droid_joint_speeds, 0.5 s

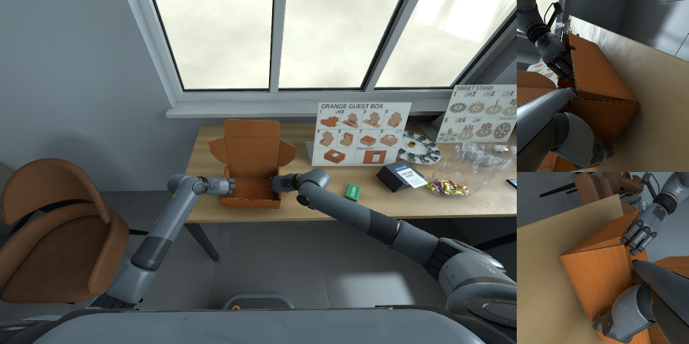R joints 23 47 -52 105 49 -33 -52, 567 -95 807, 58 0 -82, -1 100 0, 6, tips 16 36 123, 25 59 124, 6 58 123, -14 58 121. L joints 4 21 -17 104 48 -58 -84, 561 147 804, 57 1 -82, -2 100 0, 12, tips 17 -37 124, 25 -63 125, 6 -69 124, -15 -70 121. Torso joints 690. Base. Head -1 50. Camera 126 -1 1440, 64 -1 -77, -1 -100 0

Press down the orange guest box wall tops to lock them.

[-0.11, -0.05, 0.00, -0.04, -0.24, 0.15, -0.02, 1.00, 0.001, 0.002, -0.001, 0.000, 0.000, 0.000, 0.000, 0.000, 0.000, 0.000, -0.002, -0.001, -0.09, -0.02, -0.03, 0.00, -0.04, 0.21, -0.15, 1.00, 0.002, -0.021, -0.006, -0.001, 0.004, -0.004, 0.000, 0.003, -0.002, 0.000, 0.003, 0.000, -0.002, 0.000, 0.000, 0.000, 0.00, 0.00]
